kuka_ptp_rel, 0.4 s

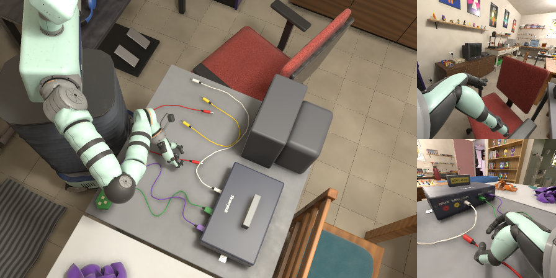R joints 55 77 -74 138 77 -144 -116, 432 -351 35, 68 -7 -73, -10 -99 0, 13, tips 14 21 90, 14 57 92, 5 37 62. L joints 7 85 18 134 80 -60 113, 480 281 235, 36 -67 -65, -89 -45 -3, 81, tips 13 10 103, 18 -89 104, 3 -89 105. Torso joints 184. Base. Camera 398 -811 1305, 10 38 -92, 99 -13 5

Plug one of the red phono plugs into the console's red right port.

R: PTP_REL {A1 5.05, A2 -3.91, A3 1.67, A4 -10.38, A5 15.42, A6 -0.61, A7 -1.74}
R: GRIP(7.2)
R: SET_thumb({thumb_x 0.0, thumb_y 1.5, thumb_z -0.2})
R: SET_index({index_x -0.1, index_y -1.5, index_z -0.3})
R: SET_middle({middle_x -0.5, middle_y -0.1, middle_z -1.1})
L: PTP_REL {A1 -0.04, A2 -0.01, A3 0.07, A4 0.04, A5 0.01, A6 -0.03, A7 0.03}
